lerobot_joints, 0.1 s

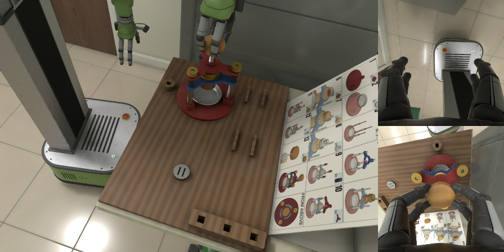R joints 2 0 79 31 124 143 50, 554 -213 1080, 0 0 -100, 31 95 0, 37, tips 19 -26 146, 18 27 146, -18 26 146, -18 -27 146. L joints -16 -27 -2 95 158 77 -96, 208 161 696, 0 0 -100, 0 -100 0, 126, tips 18 74 147, 18 -74 147, -18 -74 147, -18 74 147. Torso joints 836. Base. Camera 535 -793 1526, -2 58 -81, 99 12 6
{"right_j1.pos": 1.8, "right_j2.pos": 0.4, "right_j3.pos": 79.1, "right_j4.pos": 30.9, "right_j5.pos": 124.2, "right_j6.pos": 142.5, "right_j7.pos": 50.5, "right_grip.pos": 29, "right_thumb_x.pos": 19.5, "right_thumb_y.pos": -26.4, "right_thumb_z.pos": 145.8, "right_index_x.pos": 18.4, "right_index_y.pos": 26.7, "right_index_z.pos": 145.6, "right_middle_x.pos": -18.4, "right_middle_y.pos": 26.4, "right_middle_z.pos": 145.7, "right_ring_x.pos": -18.4, "right_ring_y.pos": -26.9, "right_ring_z.pos": 145.5, "left_j1.pos": -16.0, "left_j2.pos": -27.3, "left_j3.pos": -2.2, "left_j4.pos": 94.5, "left_j5.pos": 158.4, "left_j6.pos": 76.8, "left_j7.pos": -95.7, "left_grip.pos": 100, "left_thumb_x.pos": 18.4, "left_thumb_y.pos": 74.0, "left_thumb_z.pos": 146.6, "left_index_x.pos": 18.4, "left_index_y.pos": -74.1, "left_index_z.pos": 146.5, "left_middle_x.pos": -18.4, "left_middle_y.pos": -74.0, "left_middle_z.pos": 146.6, "left_ring_x.pos": -18.4, "left_ring_y.pos": 74.1, "left_ring_z.pos": 146.5, "t1.pos": 836.3, "forward.pos": 0.0, "left.pos": 0.0, "turn_left.pos": 0.0}

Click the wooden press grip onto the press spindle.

{"right_j1.pos": 1.9, "right_j2.pos": 1.0, "right_j3.pos": 79.1, "right_j4.pos": 30.5, "right_j5.pos": 124.0, "right_j6.pos": 142.7, "right_j7.pos": 50.3, "right_grip.pos": 30, "right_thumb_x.pos": 19.0, "right_thumb_y.pos": -27.2, "right_thumb_z.pos": 145.8, "right_index_x.pos": 18.4, "right_index_y.pos": 27.7, "right_index_z.pos": 145.5, "right_middle_x.pos": -18.4, "right_middle_y.pos": 27.4, "right_middle_z.pos": 145.7, "right_ring_x.pos": -18.4, "right_ring_y.pos": -27.9, "right_ring_z.pos": 145.5, "left_j1.pos": -15.9, "left_j2.pos": -27.2, "left_j3.pos": -2.2, "left_j4.pos": 94.4, "left_j5.pos": 158.4, "left_j6.pos": 76.8, "left_j7.pos": -95.7, "left_grip.pos": 100, "left_thumb_x.pos": 18.4, "left_thumb_y.pos": 74.0, "left_thumb_z.pos": 146.6, "left_index_x.pos": 18.4, "left_index_y.pos": -74.1, "left_index_z.pos": 146.5, "left_middle_x.pos": -18.4, "left_middle_y.pos": -74.1, "left_middle_z.pos": 146.5, "left_ring_x.pos": -18.4, "left_ring_y.pos": 74.1, "left_ring_z.pos": 146.5, "t1.pos": 836.5, "forward.pos": -0.1, "left.pos": 0.0, "turn_left.pos": 0.0}
